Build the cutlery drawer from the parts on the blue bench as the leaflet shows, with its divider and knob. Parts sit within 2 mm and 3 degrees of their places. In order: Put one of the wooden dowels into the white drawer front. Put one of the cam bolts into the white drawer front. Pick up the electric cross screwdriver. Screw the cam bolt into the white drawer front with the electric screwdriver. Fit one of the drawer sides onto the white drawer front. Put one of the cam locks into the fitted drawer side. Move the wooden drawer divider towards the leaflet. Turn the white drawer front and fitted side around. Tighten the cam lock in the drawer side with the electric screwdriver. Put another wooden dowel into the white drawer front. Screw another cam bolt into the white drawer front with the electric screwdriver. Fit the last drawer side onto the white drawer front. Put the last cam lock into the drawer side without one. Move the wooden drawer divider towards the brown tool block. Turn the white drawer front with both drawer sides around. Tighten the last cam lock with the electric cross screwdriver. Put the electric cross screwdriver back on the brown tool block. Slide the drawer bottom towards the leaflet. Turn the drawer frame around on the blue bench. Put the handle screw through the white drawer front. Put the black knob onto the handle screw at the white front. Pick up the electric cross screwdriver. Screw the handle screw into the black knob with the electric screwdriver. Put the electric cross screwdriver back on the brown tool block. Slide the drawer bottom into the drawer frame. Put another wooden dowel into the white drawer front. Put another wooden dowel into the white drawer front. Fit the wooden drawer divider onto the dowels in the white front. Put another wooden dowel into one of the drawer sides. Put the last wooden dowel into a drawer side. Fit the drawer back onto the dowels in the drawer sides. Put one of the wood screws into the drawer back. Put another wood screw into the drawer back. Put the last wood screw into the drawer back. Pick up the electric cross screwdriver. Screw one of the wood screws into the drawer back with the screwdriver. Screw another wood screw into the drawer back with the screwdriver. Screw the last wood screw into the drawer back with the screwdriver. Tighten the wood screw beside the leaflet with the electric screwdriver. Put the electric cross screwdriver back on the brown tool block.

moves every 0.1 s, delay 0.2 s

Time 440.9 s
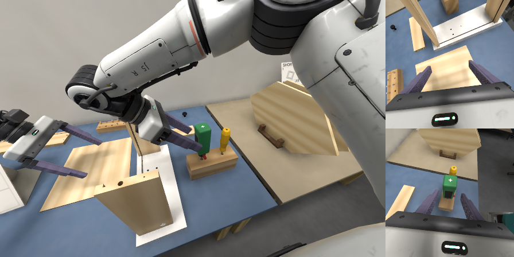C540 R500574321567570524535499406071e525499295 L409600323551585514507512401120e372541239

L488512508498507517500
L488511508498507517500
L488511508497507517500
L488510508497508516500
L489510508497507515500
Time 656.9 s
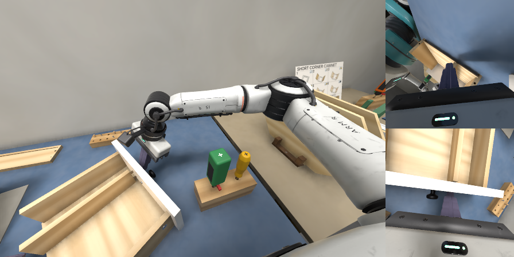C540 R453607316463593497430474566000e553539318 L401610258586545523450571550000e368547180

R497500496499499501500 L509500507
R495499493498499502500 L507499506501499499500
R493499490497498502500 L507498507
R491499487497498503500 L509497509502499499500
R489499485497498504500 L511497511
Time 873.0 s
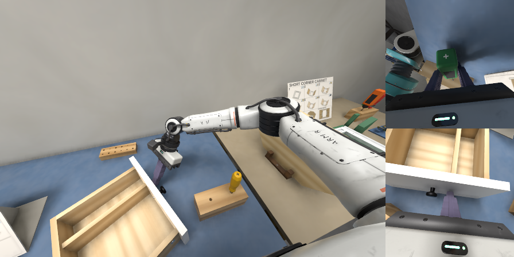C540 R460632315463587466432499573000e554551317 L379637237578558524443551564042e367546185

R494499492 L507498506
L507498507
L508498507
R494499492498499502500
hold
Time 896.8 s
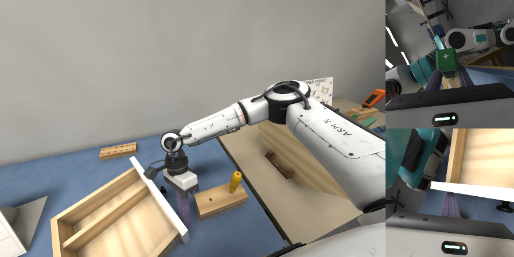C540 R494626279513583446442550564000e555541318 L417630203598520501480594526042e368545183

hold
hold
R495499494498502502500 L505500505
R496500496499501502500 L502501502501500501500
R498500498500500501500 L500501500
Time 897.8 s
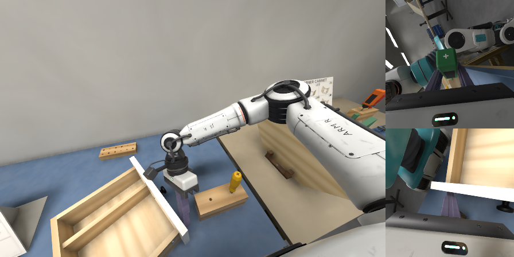C540 R494626279512583446442550564000e554541318 L416630203598521501480594527042e367545183

R497500497499501501500 L502500502
R496500496 L503500503500500501500
R495500495499501502500 L505500504
R495500494498501502500 L507500505501500500500
R494500493 L508500507
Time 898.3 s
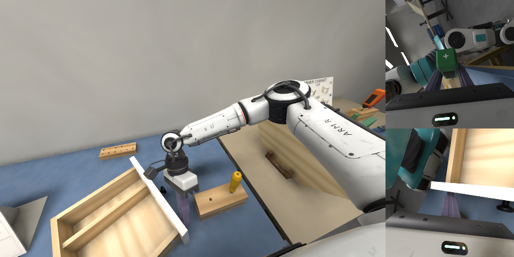C540 R494626279512583446442550565000e555541318 L417630203598520501480594526042e368545183

R493499493498501502500
R493499492 L509499507
hold
hold
hold
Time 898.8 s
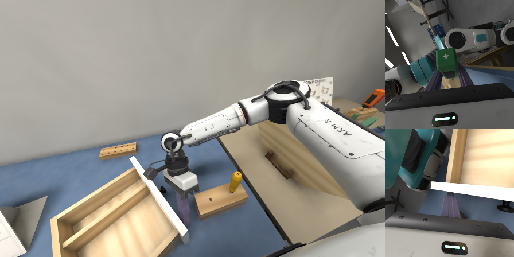C540 R494626279513583446443551564000e555541318 L417630203598520501481595526042e368546183

hold
hold
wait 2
R495500495498501503500 L506500505
R496500497499501502500 L503501502501501502500
R498500499500500501500 L500501500
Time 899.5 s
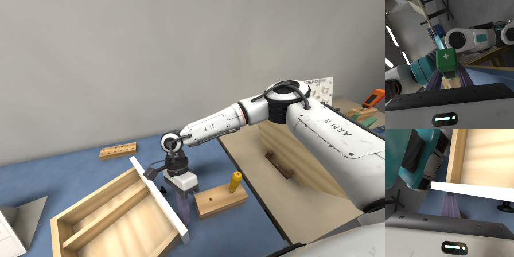C540 R494626279512583446442550564000e555541318 L417630203598520501481595526042e368546183

R498500500 L499501499
R499500500 L499501499
hold
hold
hold
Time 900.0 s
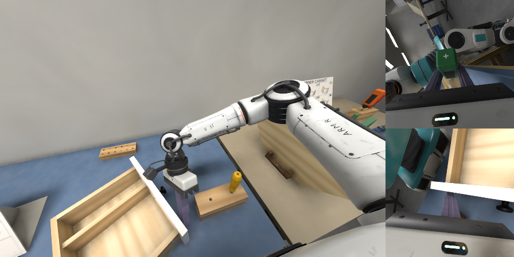C540 R493626279512583446442550564000e555541318 L416630203598521501480594528042e367546183

R503497508501500501500 L490500494500500502500
R504493518501501504500 L480500492501500503500
R493486526503501508500 L473497507506499506500
R478480531505500512500 L470494526511498508500
R468483534506500514500 L467493535513498510500
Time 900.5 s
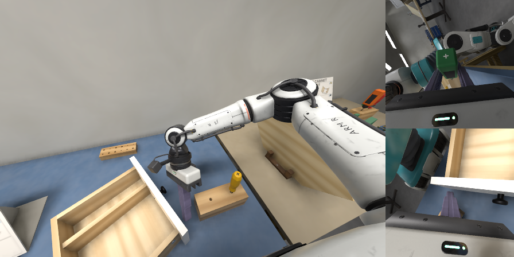C540 R493623286506585448440544566000e559539318 L409630202597525503475592531042e367544183

R465490536507501515500 L466494537513497511500
R464496537508501515500 L466494538513497511500
R464500538508501515500 L465495537513498511500
R464501539508500514500 L466499537513499512500
R464501539508500514500 L466502537512499512500
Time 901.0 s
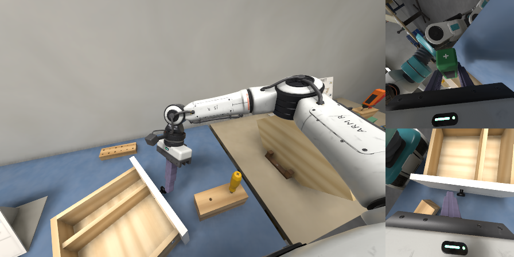C540 R474618306482590460431517571000e558539318 L390627223589542515456574551042e368541183

R464501538508501515500 L465505538512499512500
R465504538509501515500 L465508538512500513500
R467513536510501514500 L466509537512500513500
R470520532509501513500 L467508535511500513500
R477520525507501510500 L472506529509500511500
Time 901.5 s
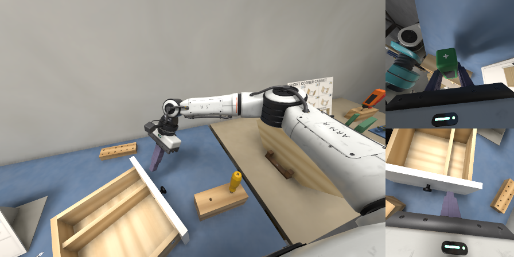C540 R455620327458587474431488571000e552546318 L371630243578557526442549565042e367548187

R484516518506501507500 L480504521506500508500
R491508509504501504500 L490502511503500504500
R497502502 L497500504
hold
hold
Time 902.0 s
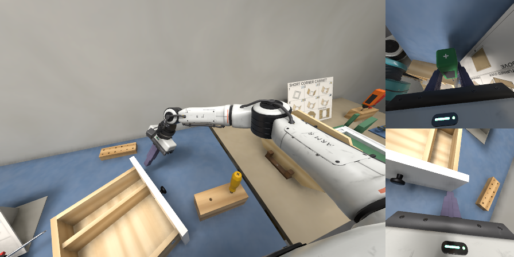C540 R448627335449584482434475570000e549553317 L362633253571563532437535569042e366553191

hold
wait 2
R496500496500500501500
R491500492
R491500491
R494499493
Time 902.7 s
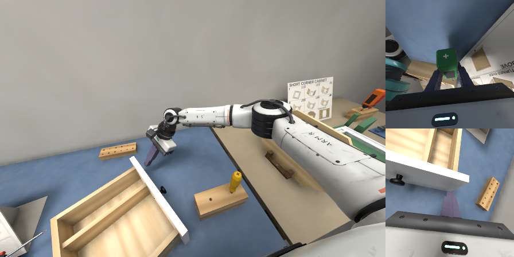C540 R446627334448583482434474570000e549553317 L362633253570563532437535569042e366553191

R497499496
R497500497
hold
hold
hold
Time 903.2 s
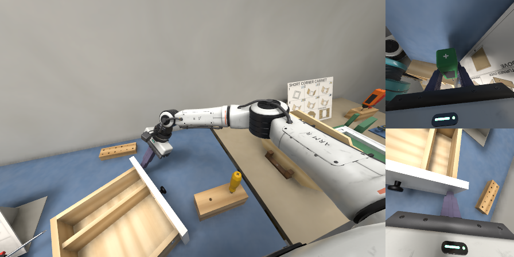C540 R444627331448584482434474570000e547552317 L362633253570563532437535569042e366553191

L504499505
L508498510
L507498509
L504499505
R498500497499499501500 L503499502501500500500
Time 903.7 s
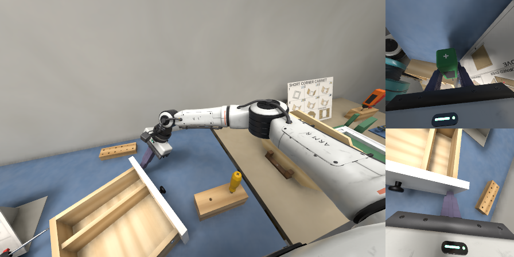C540 R444627331448584482434474570000e547552317 L365632256571563532437535569042e366553191

L503499502
R497499496 L503499502
hold
R497499496 L502499502500500499500
hold
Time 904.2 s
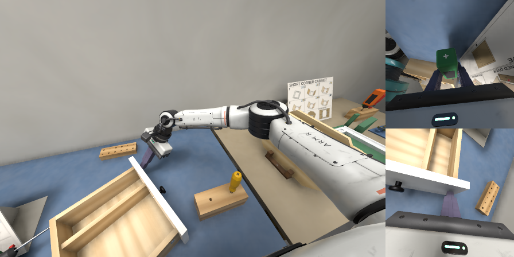C540 R444627331448583482434474570000e547553317 L366632257570564532437534570042e366552191

hold
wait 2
R495499495499499502500 L505499504
R494499493498499502500 L507498506501500498500
R493499490 L509498507
R491499488498498502500 L510498509
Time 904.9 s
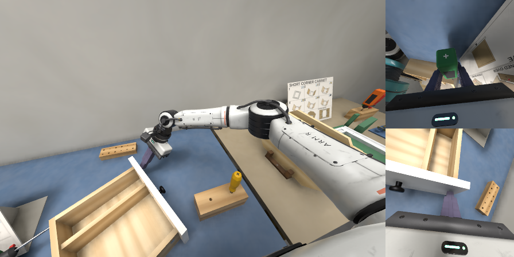C540 R444627331448583482434473570000e547553317 L366632257570564532437534570042e366552191

R491498487497498503500 L511498510
R490498486 L511498511
L511498511504501499500
L511499511
hold
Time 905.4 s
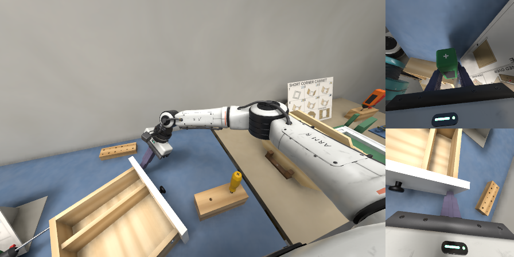C540 R444627331447583482434474571000e548553317 L366632257571564531437536569042e366552191

hold
hold
hold
hold
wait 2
R493498490498498502500 L507498508503501500500
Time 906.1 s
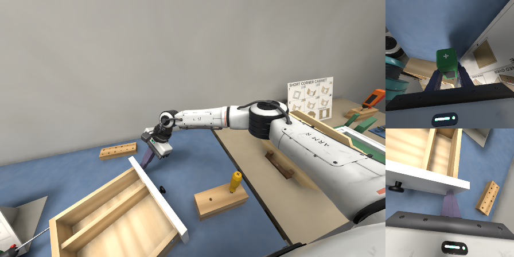C540 R444627331448583482434474571000e548553317 L366632257571563531437536569042e366552191

R496498494499499501500 L504499505
R498499497500500500500 L502499503502500500500
R499499500 L500499501501500500500
L500499500
hold
R500500499
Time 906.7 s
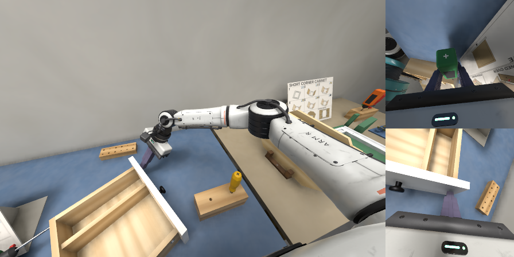C540 R444627331448584482434474570000e547553317 L366632257571563531437535570042e366552191

hold
L500499501
R501499500500500500540 L499498499
R510498505500500500540 L494495493502501501500
R523497511500500500540 L491488488504503502500
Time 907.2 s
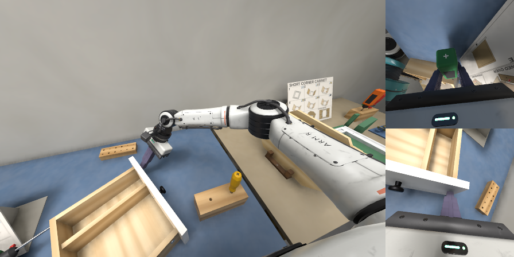C540 R444627331448584482434474570000e547553317 L366632257571563532437535570042e366552191

R537493509500500501540 L502472493507507503500
R547490504500500500540 L516458502510510505500
R551489502500500500540 L523450507512512506500
R551489501499499500530 L524449507512512506500
R551489501 L523450507513512506500e508477481
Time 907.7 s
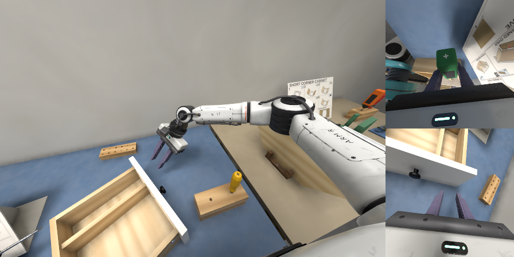C540 R464623335447583483434473570059e567550317 L370616255570564531446519582042e367540183

R551489501 L523450507513512506500e508483483
R551489501 L524450507513513506500
R548490501 L524450507512513505500
R539492501e529492487 L524452507512512505500
R528494501 L525454508512512506500
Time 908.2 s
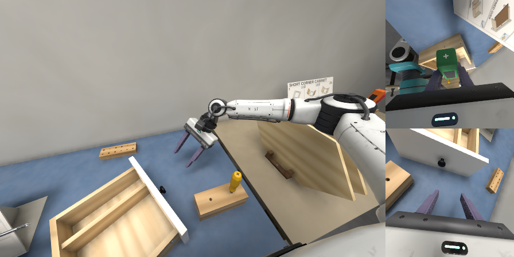C540 R492617335447583482434473570070e591546310 L383589259569566530467492594042e372530174

R515497500 L529460509513513506500
L534467510513513505500
L539477512512512505500
L543485514512512505500
L548492515513513505500
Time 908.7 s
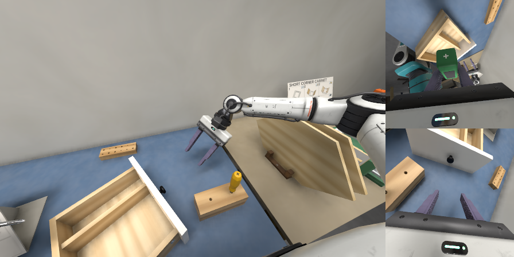C540 R499615335448583481434474570070e597545307 L400569264568567529492468594042e373529172

L549496515512512505500
L541499513510510504500
L530499510510510504500
L516499506519518507500
L505499502529529512500
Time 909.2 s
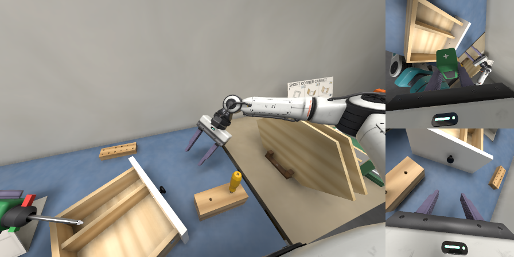C540 R499615335448583481434474570070e597545307 L423567271568568528516449584042e370535178

L500499500534534514500
L499499500535534515500
L499500500534534515500
L502499500532533514500
L512500503523523510500
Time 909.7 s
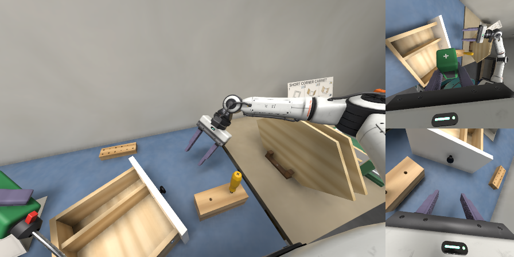C540 R499615335448583481434474570070e597545307 L424567271568567528566427516042e369536179

L525500507513513506500
R501500500 L538499511510510505500
L546499514510511505500
L549499516511511505500
L549498516512512504500e496520554
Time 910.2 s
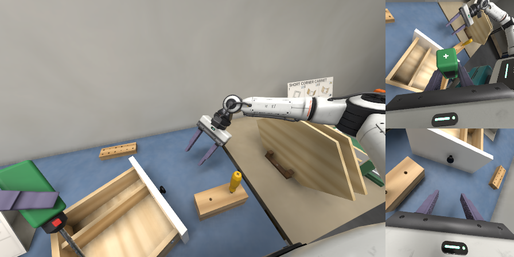C540 R500615335448583481434474570070e597545307 L440568276567569527574438473042e365544192

L549498515512512504500
L549499515511512505500
L550499515511512505500
L549499515511512505500
L549501515512512505500e522503558
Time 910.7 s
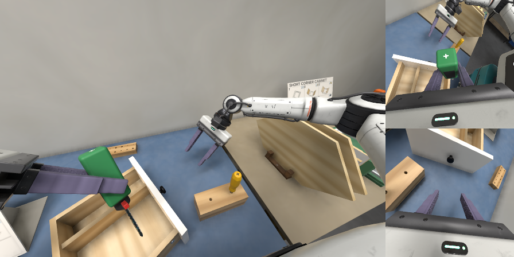C540 R500615335448583481434474570070e597545307 L468568284567570526569454444042e368554226

L548504515512512505500e527500554
L546510515511512505500e530502548
L545517515511512505500e531505541
L543522514511512505500e531507535
L542525513511512505500
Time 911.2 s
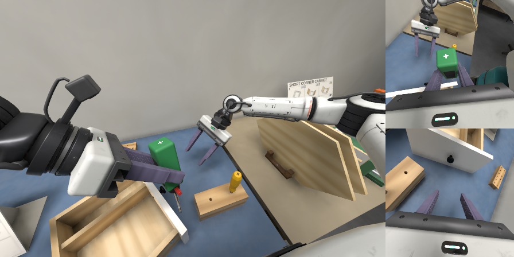C540 R500615335448583481434474570070e597545307 L492571291566571526558473423042e380555251

L541526514511512505500
L539526513511512504500
L531522510509510503500
L522516508506507503500
L511508505503503502500
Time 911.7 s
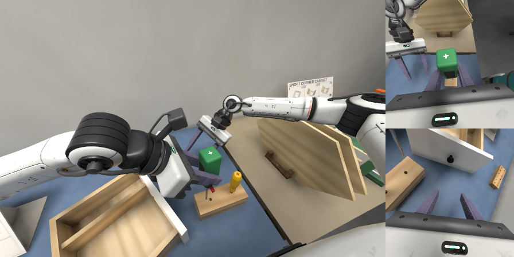C540 R500615335448583481434474570070e597544307 L516585298566571525538497408042e401560269

hold
L499500500
hold
hold
L499500500501501500500
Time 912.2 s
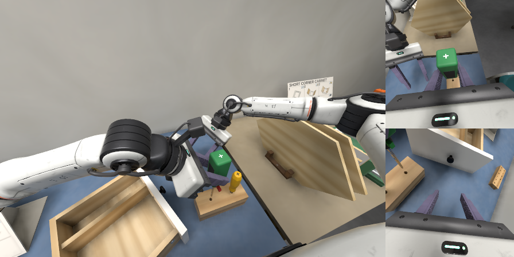C540 R500615335448583481434474570070e597545307 L519588299565572525536500407042e404560270

hold
L500499500500500500500
hold
hold
L500507499
L500515499
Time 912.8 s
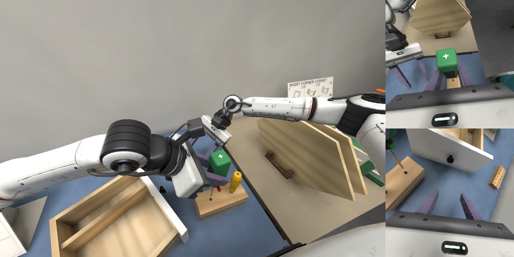C540 R500615335448583481434474570070e597545307 L519588299565572525535500406042e404560270

L500516500
L500512500
L500509500
L500507499
L499504499
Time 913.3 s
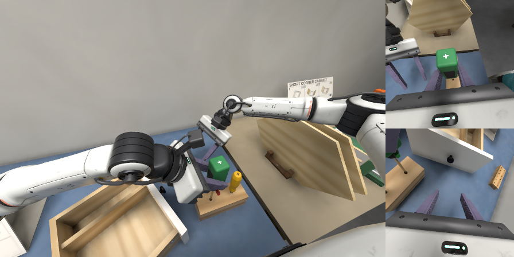C540 R500615335448583481434474570070e597545307 L519594299565572525535500406042e403565269

L499501500
hold
hold
L500508499
L500516499
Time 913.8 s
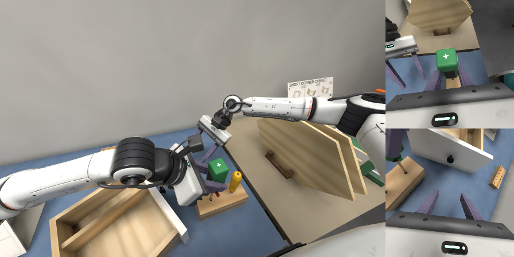C540 R500615335448583481434474570070e597545307 L519596299565572525535500406042e403565268

L500520500
L500521500
L500518500
L500514500
L500510500
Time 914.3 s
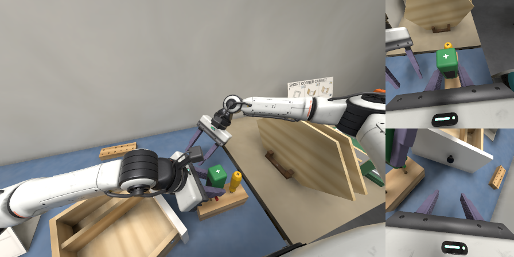C540 R500615335448583481434474570070e597545307 L519606299565572525535501406042e403571266

L500507499
hold
hold
hold
hold
